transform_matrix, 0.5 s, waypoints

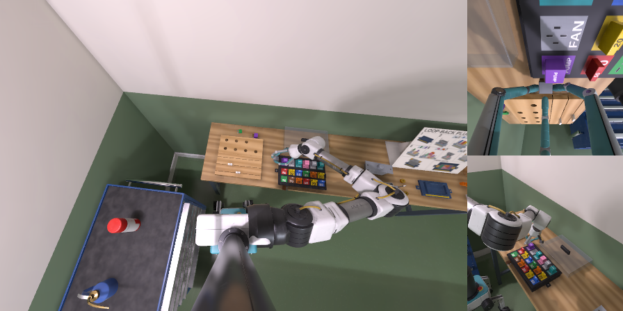R 425 -282 44, 7 53 -84, -80 53 27, 26, tips 0 -20 199, 18 12 199, -14 8 198. Base. Camera 32 -12 1112, 36 0 -93, -1 -100 -1
matrix: -0.596 -0.800 0.071 0.425 -0.654 0.534 0.535 -0.282 -0.466 0.272 -0.842 0.044; gripper: 0.026; thumb: 0.000 -0.020 0.199; index: 0.018 0.012 0.199; middle: -0.014 0.008 0.198
base: 0.000 0.000 0.000

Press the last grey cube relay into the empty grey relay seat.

matrix: -0.610 -0.792 0.035 0.423 -0.759 0.596 0.262 -0.302 -0.228 0.133 -0.965 0.065; gripper: 0.011; thumb: 0.000 -0.016 0.198; index: 0.014 0.007 0.198
